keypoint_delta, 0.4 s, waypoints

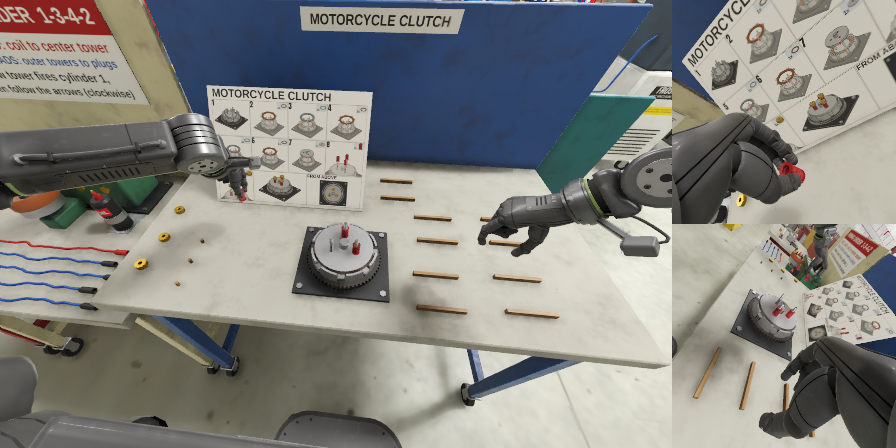R 288 357 266, 0 100 1, -90 0 44, 27, tips 13 12 105, 12 66 105, 5 37 62, -8 34 55, -18 33 50. L -218 380 439, -1 100 0, 18 0 -98, 8, tips 13 -28 104, 20 -48 105, 5 -50 105, -8 -35 48, -18 -34 43. Base. Camera 509, 0 75 67, 100 0 0

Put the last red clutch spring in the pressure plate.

R500500501503501496495501501t500500500i500500500m500500499r501500500l500499500 L599490441498500506506500490t501485494i498508497m500508496r500500500l500500500 B500500500
